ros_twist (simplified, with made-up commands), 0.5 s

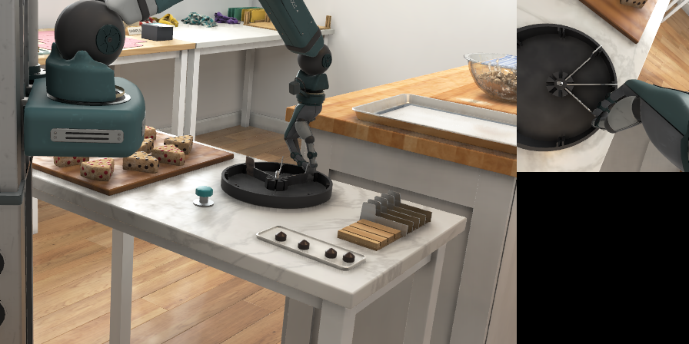R 550 281 48, 29 -53 -80, -38 70 -60, 3, tips 15 37 125, 23 54 125, 7 55 125. Base. Camera 57 -1306 534, 22 93 -30, 98 -20 8

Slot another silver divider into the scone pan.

twist: {linear: {x: 0.005, y: -0.027, z: 0.086}, angular: {x: 0.00, y: 0.00, z: -0.49}}
gripper: {position: 0.015}
thumb: {thumb_x: 0.000, thumb_y: -0.015, thumb_z: -0.001}
index: {index_x: 0.002, index_y: 0.015, index_z: 0.002}
middle: {middle_x: 0.000, middle_y: 0.012, middle_z: 0.002}
cmd_vel: {linear: {x: 0.000, y: 0.000}, angular: {z: -0.002}}
